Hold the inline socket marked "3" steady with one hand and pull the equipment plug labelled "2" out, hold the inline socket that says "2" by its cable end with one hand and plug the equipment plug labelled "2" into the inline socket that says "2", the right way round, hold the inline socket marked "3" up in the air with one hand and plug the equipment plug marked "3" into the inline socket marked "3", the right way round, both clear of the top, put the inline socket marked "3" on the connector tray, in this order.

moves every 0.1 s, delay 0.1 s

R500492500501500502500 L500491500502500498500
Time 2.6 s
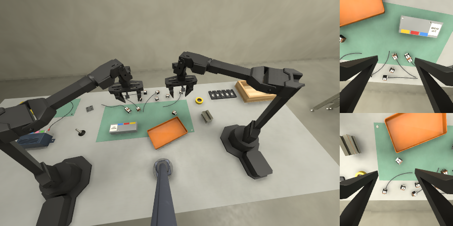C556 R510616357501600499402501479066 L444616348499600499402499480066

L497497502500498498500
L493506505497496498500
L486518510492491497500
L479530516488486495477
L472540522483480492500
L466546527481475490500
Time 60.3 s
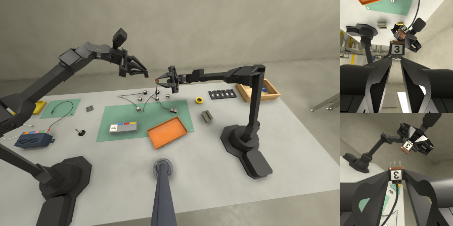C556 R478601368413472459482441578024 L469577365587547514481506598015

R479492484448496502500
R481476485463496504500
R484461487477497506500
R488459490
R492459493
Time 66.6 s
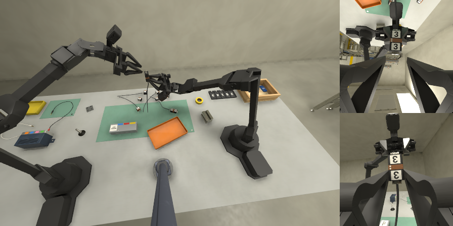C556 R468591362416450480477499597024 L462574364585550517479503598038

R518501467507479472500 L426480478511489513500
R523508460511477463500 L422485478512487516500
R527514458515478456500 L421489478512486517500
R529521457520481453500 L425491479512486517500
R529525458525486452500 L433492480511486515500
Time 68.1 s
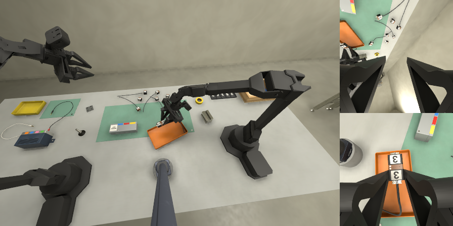C556 R488637325458587475452502587024 L415573355553570548457473586038

R489550491
R490543493
R492531494
R494522496
R496514496
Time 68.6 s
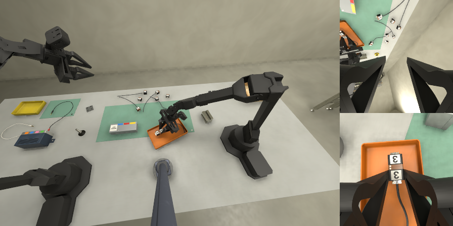C556 R484656322459588477450500587024 L415573355553570548457473586038

R498509497
R498505498
R499502498500500501519
hold
hold
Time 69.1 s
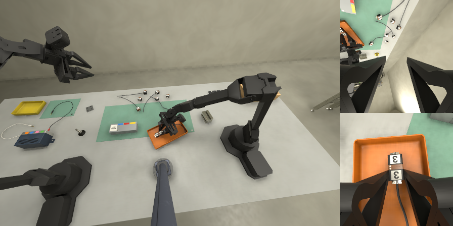C556 R483661321459588477451500587028 L415573355553570548457473586038

hold
hold
hold
R495482501501500503500
R490465503501500505500
R490450503500500506500
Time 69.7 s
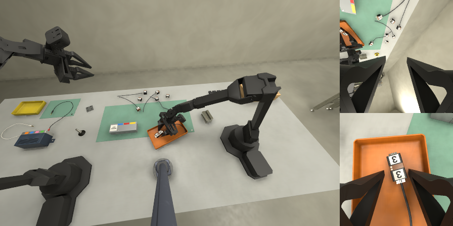C556 R483661321459588477451500587043 L414573355553570548457473586038

R490434503
R493424504
R495419504502501506507
R496420503
R497424502503501506500
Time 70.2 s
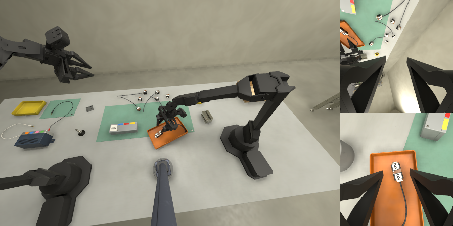C556 R482644322459588476451501587050 L414573355553570548457473586038

R498435501
R499446501503500505500
R499458501
hold
hold
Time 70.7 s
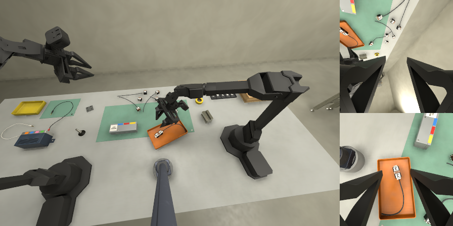C556 R483630322459588478452499588050 L414573355553570548457473586038

hold
hold
hold
hold
hold
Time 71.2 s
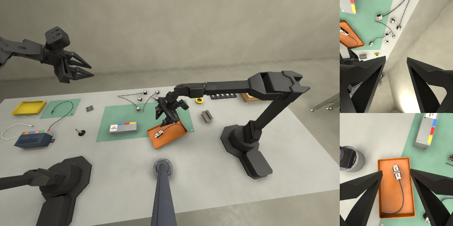C556 R483629322459589478452499588050 L414573355553570548457473586038

hold
hold
hold
hold
hold
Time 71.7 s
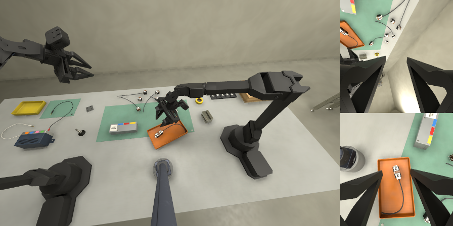C556 R483629322459589478452499588050 L414573355553570548457473586038

done
